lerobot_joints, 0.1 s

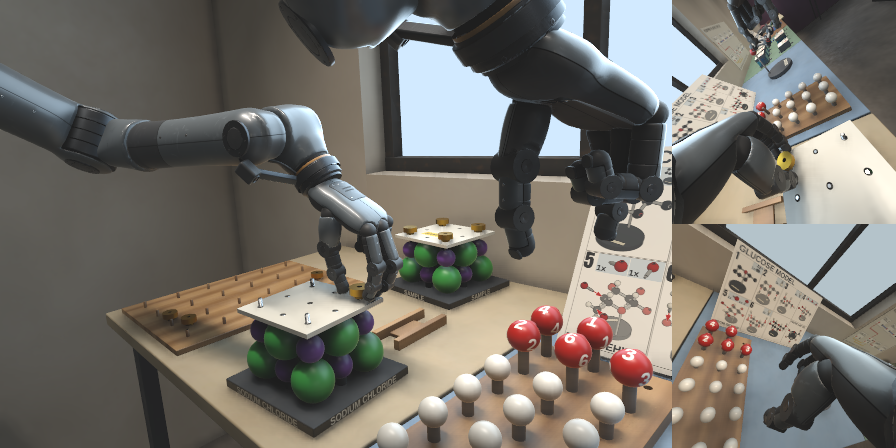R joints 47 111 -71 133 46 -48 86, 502 -399 244, 0 0 -100, 92 -40 0, 40, tips 17 8 124, 27 84 125, 6 44 75, -13 40 67. L joints 53 27 -65 95 58 -54 1, 528 -111 128, -1 0 -100, -32 95 1, 28, tips 16 -25 124, 26 -69 125, 6 -70 125, -13 -42 57. Torso joints 734. Base. Camera 174 -570 329, 57 80 -20, 80 -59 -8
{"right_j1.pos": 46.9, "right_j2.pos": 111.0, "right_j3.pos": -70.6, "right_j4.pos": 132.7, "right_j5.pos": 46.1, "right_j6.pos": -48.4, "right_j7.pos": 86.0, "right_grip.pos": 41, "right_thumb_x.pos": 17.2, "right_thumb_y.pos": 7.8, "right_thumb_z.pos": 123.6, "right_index_x.pos": 26.9, "right_index_y.pos": 83.9, "right_index_z.pos": 124.8, "right_middle_x.pos": 5.6, "right_middle_y.pos": 43.9, "right_middle_z.pos": 75.1, "right_ring_x.pos": -13.1, "right_ring_y.pos": 40.4, "right_ring_z.pos": 67.0, "left_j1.pos": 52.8, "left_j2.pos": 26.7, "left_j3.pos": -65.2, "left_j4.pos": 94.9, "left_j5.pos": 58.1, "left_j6.pos": -54.1, "left_j7.pos": 1.3, "left_grip.pos": 29, "left_thumb_x.pos": 16.3, "left_thumb_y.pos": -25.2, "left_thumb_z.pos": 123.6, "left_index_x.pos": 25.5, "left_index_y.pos": -69.1, "left_index_z.pos": 124.7, "left_middle_x.pos": 5.6, "left_middle_y.pos": -69.6, "left_middle_z.pos": 124.5, "left_ring_x.pos": -13.4, "left_ring_y.pos": -41.7, "left_ring_z.pos": 57.4, "t1.pos": 734.1, "forward.pos": 0.0, "left.pos": 0.0, "turn_left.pos": 0.0}

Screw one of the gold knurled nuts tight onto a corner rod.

{"right_j1.pos": 46.9, "right_j2.pos": 111.0, "right_j3.pos": -70.6, "right_j4.pos": 132.8, "right_j5.pos": 46.1, "right_j6.pos": -48.4, "right_j7.pos": 86.1, "right_grip.pos": 41, "right_thumb_x.pos": 17.1, "right_thumb_y.pos": 8.2, "right_thumb_z.pos": 123.6, "right_index_x.pos": 26.8, "right_index_y.pos": 83.8, "right_index_z.pos": 124.7, "right_middle_x.pos": 5.6, "right_middle_y.pos": 43.8, "right_middle_z.pos": 75.3, "right_ring_x.pos": -13.1, "right_ring_y.pos": 40.5, "right_ring_z.pos": 67.1, "left_j1.pos": 46.6, "left_j2.pos": 23.4, "left_j3.pos": -65.5, "left_j4.pos": 98.7, "left_j5.pos": 31.0, "left_j6.pos": -62.1, "left_j7.pos": 36.6, "left_grip.pos": 29, "left_thumb_x.pos": 16.1, "left_thumb_y.pos": -24.9, "left_thumb_z.pos": 123.5, "left_index_x.pos": 25.2, "left_index_y.pos": -69.1, "left_index_z.pos": 124.8, "left_middle_x.pos": 5.6, "left_middle_y.pos": -69.0, "left_middle_z.pos": 123.7, "left_ring_x.pos": -13.5, "left_ring_y.pos": -41.6, "left_ring_z.pos": 56.6, "t1.pos": 734.1, "forward.pos": -0.1, "left.pos": 0.0, "turn_left.pos": 0.0}
